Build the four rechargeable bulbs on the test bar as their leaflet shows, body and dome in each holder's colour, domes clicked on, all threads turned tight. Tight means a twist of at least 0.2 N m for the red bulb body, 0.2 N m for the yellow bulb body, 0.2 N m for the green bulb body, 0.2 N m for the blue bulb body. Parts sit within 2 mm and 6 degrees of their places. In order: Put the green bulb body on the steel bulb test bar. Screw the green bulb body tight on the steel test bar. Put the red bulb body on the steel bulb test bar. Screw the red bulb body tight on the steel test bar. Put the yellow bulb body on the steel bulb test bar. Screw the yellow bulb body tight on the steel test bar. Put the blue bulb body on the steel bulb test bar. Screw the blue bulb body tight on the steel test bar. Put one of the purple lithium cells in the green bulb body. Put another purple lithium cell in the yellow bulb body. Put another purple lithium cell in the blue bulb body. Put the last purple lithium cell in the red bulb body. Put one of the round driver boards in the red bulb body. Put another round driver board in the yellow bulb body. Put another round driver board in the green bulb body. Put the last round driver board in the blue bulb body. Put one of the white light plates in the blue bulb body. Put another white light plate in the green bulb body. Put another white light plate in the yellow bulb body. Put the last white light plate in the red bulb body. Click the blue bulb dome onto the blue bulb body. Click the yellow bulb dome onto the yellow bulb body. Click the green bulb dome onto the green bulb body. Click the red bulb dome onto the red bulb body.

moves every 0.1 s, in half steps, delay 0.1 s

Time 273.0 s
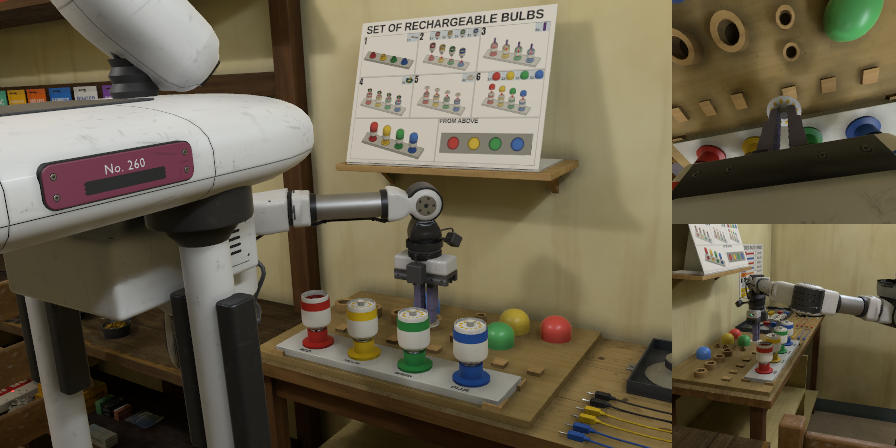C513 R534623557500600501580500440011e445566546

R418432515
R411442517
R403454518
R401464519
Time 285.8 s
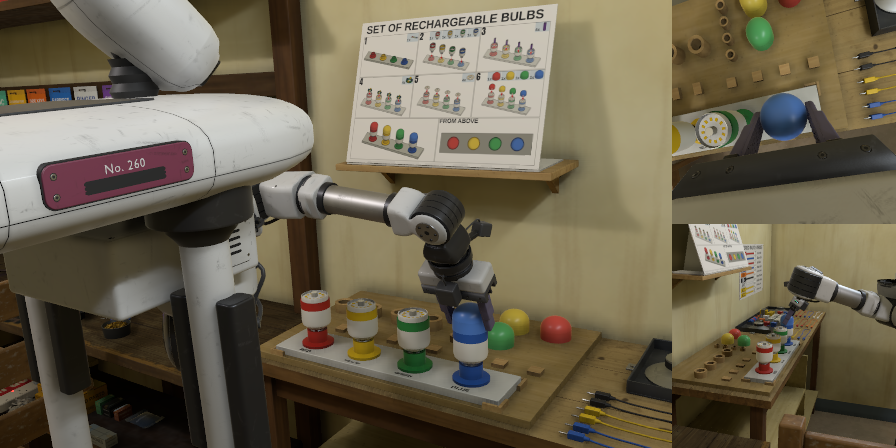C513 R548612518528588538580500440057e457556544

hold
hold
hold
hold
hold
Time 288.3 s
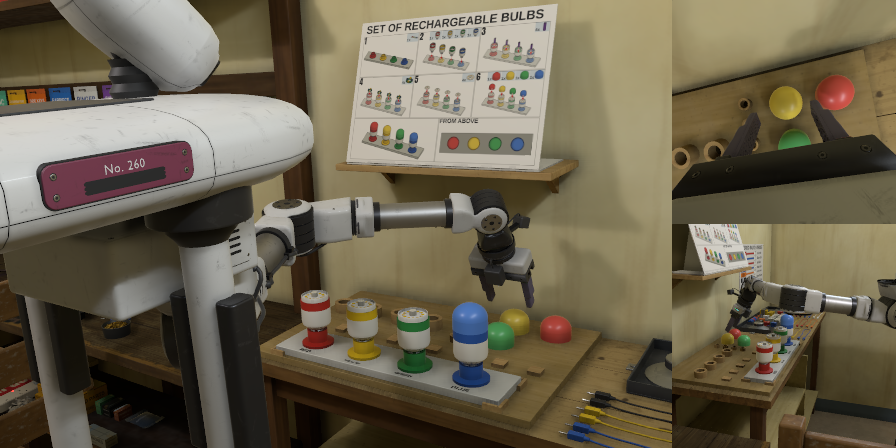C513 R580625574527589537580500441070e474572544

R512510514
hold
hold
hold
hold
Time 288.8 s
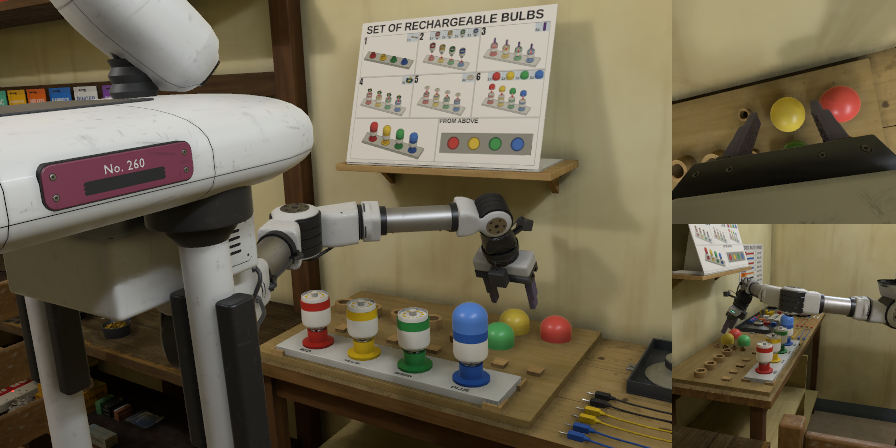C513 R583626576528588538580500440070e477574544

R501504498
R501512498
R501532498
R500548500
R500554500
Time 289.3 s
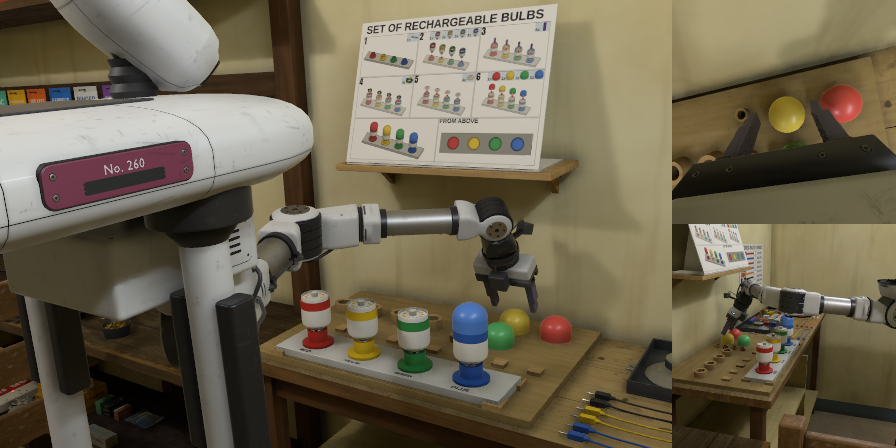C513 R583630576528588538580500440070e477575544

R500546500
R500528500
R500508500
hold
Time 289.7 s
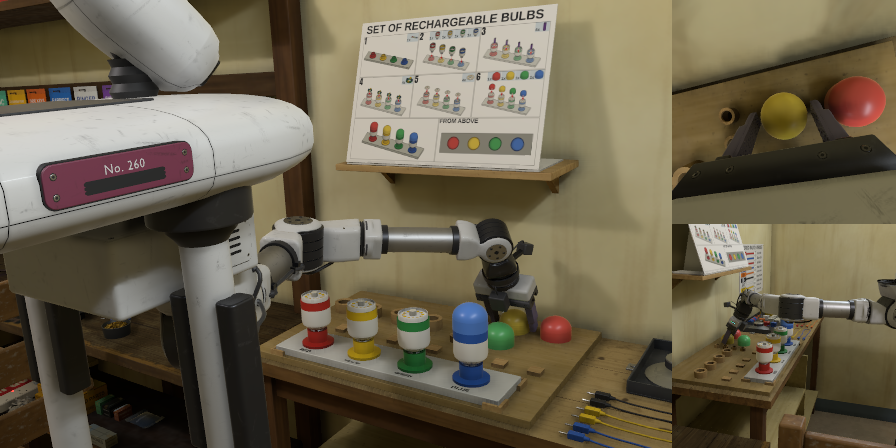C513 R583639576528588538580500440070e478580544

R500500500500502500480
R500500500
hold
hold
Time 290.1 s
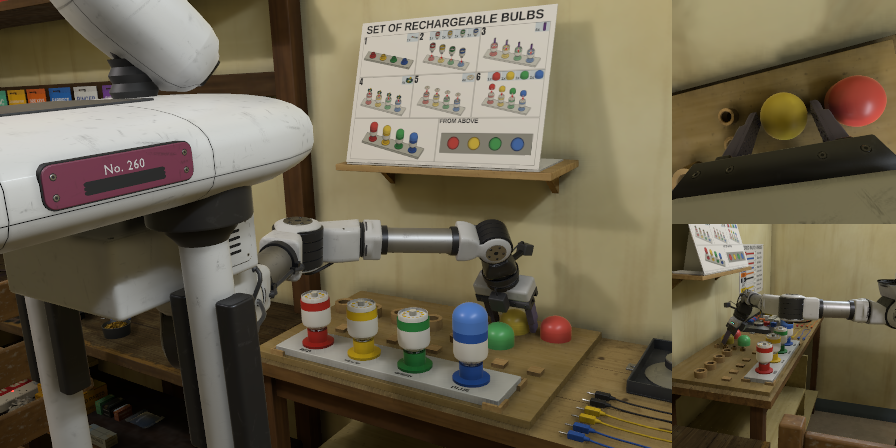C513 R583639576528588537580500440070e477580544

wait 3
R500500500500500500492
hold
hold
R496476498
R488452497
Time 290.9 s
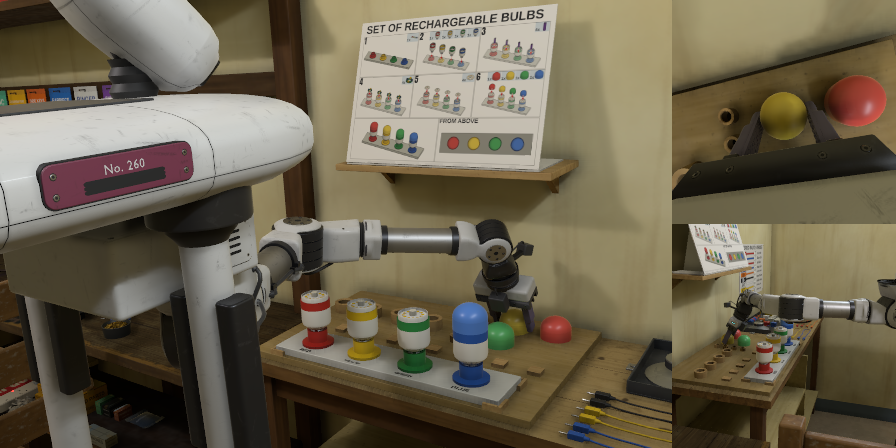C513 R583639576528588537580500440057e477580544

R467432490
R446428484
R429432477
R419442475
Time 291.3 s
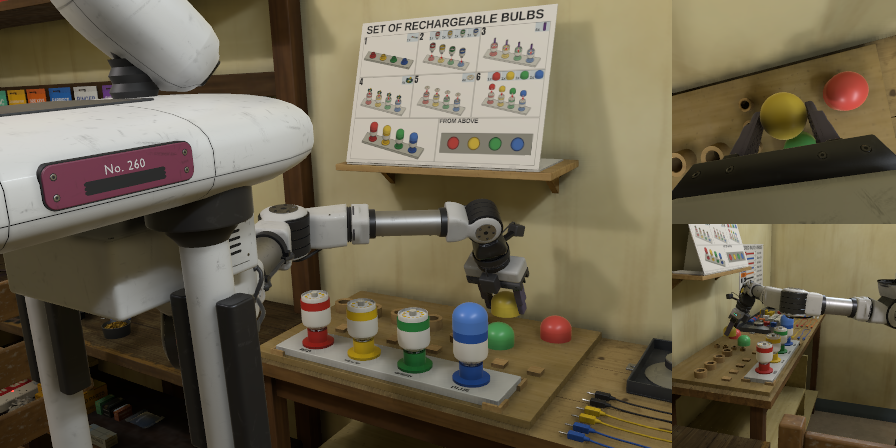C513 R576626574528588538580500440057e470573545

R413450474
R409456473
R407462469
R407466469
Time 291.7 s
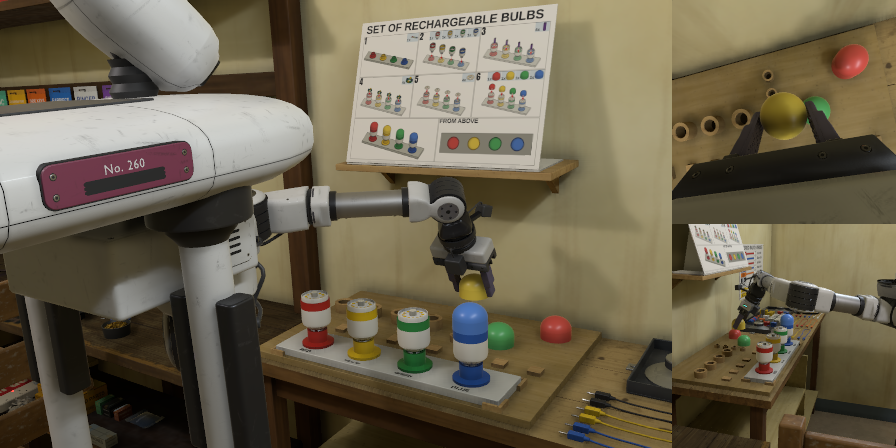C513 R558615568529588538580500440057e452566546

R404470470
R403472472497498501500
R402476470
R402480470
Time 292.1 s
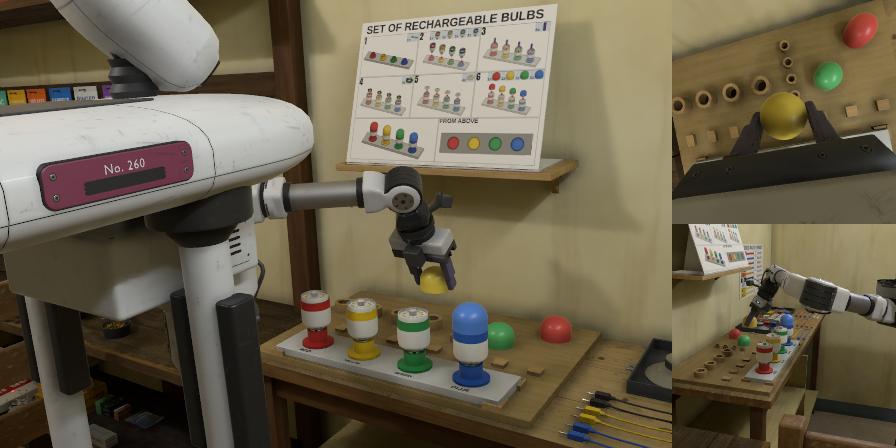C513 R538608562528588538580500440057e433562543

R400484469
R400488469
R408496472e409518459
R419504475
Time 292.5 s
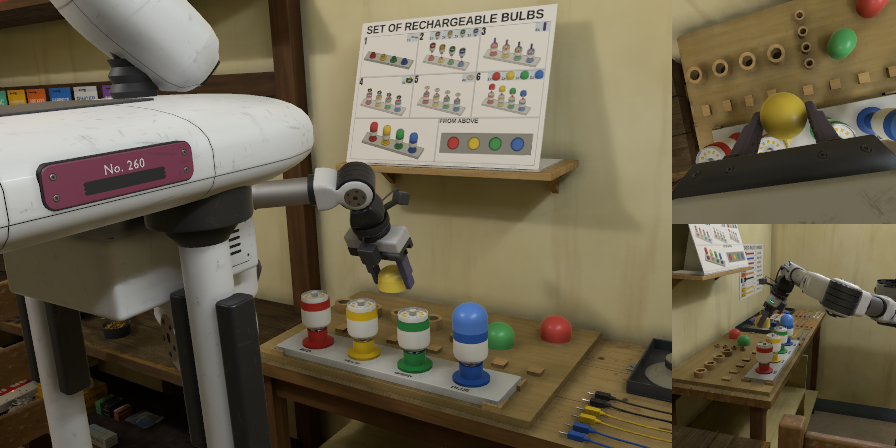C513 R518604555528588538580500440057e412561536

R442512482
R463518489
R483514495
hold
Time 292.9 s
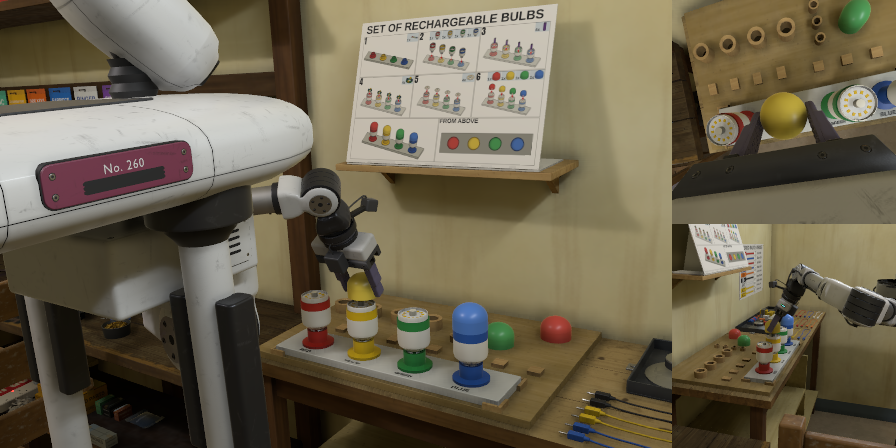C513 R504607550528588538580500440057e399565528

hold
hold
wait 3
R500508500
R501516498
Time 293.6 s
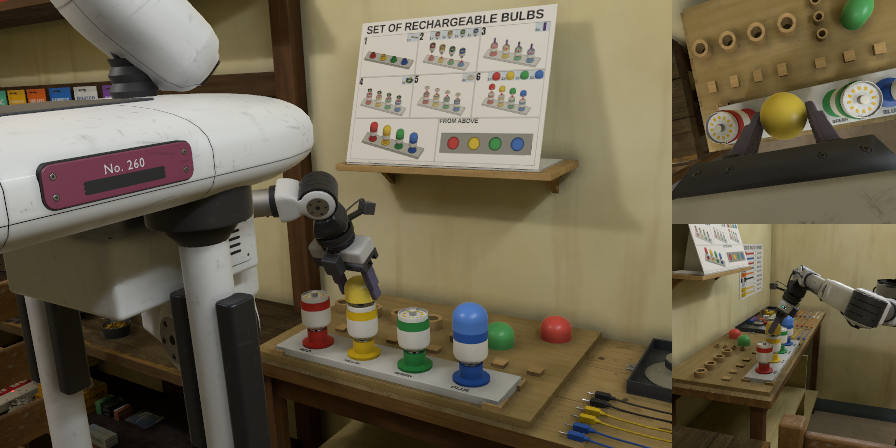C513 R504608550528588538580500440057e399566528

R501518498
R502518501
R501516503
R501516503
